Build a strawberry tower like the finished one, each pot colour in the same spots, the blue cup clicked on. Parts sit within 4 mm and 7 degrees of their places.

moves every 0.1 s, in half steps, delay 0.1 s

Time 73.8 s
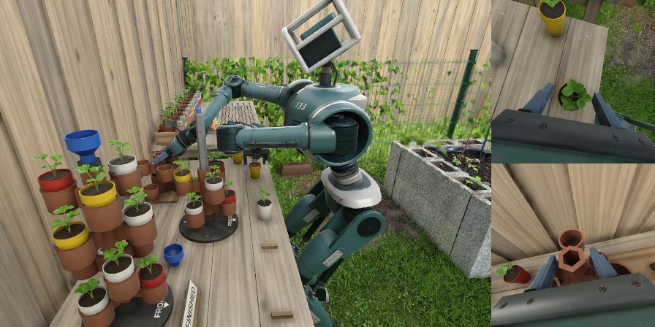C524 R405611515416554497496499600062e485550576 L508635548497587550600500505075e488569451

hold
hold
R500498500500500500468 L500500500500500500478
hold
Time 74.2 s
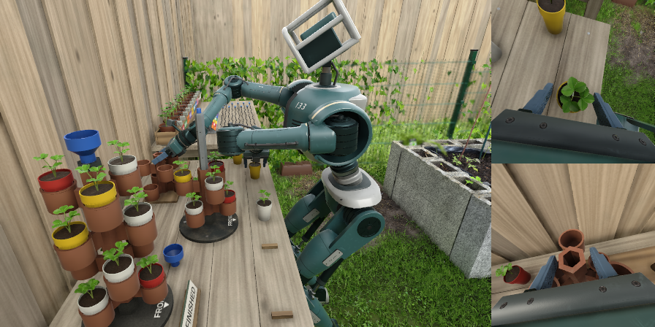C524 R405611515416554497496499600062e485550576 L508636548497587550600500505075e488569451

R500500500
hold
hold
hold
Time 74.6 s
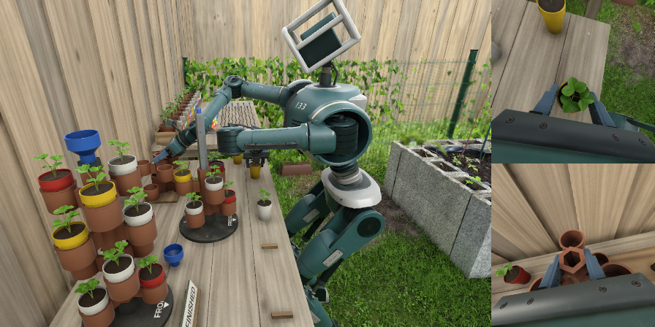C524 R405611515416554497496499600040e485550576 L508636548497587550600500505055e488569451

L500500500500500500497
L500500500500500500497
L500500500500500500497
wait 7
L501500502
hold
hold
hold
L501476497e498476501
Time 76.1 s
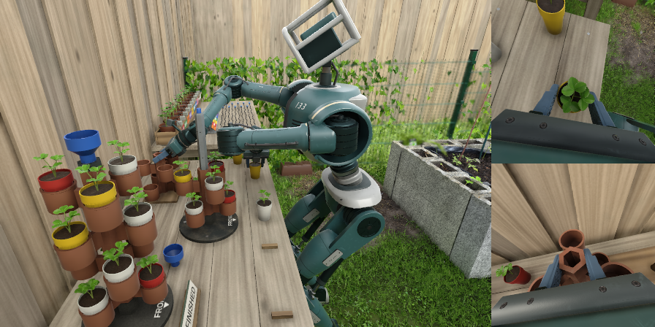C524 R405611515416554497496499600040e485550576 L508636548497587550600500505055e488569451

L499450492e495464489
L496428476e493454473
R500496500 L493418457500498500500
R500474500 L492420440
